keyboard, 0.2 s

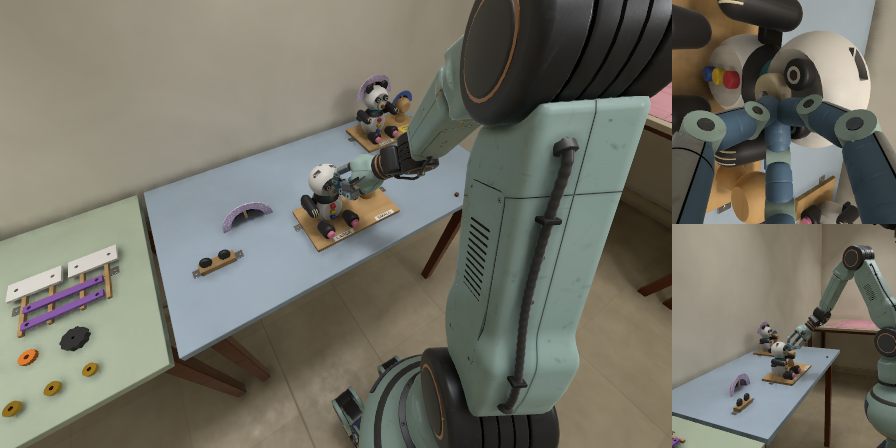R 10 504 531, -61 70 37, -7 -52 85, 0, tips 0 -11 148, 6 -1 144, -7 -1 145. Base. Head -31 52. Camera 675, 0 79 62, 100 0 0

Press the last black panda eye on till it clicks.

> d6 r2 s16 index 1 1 0
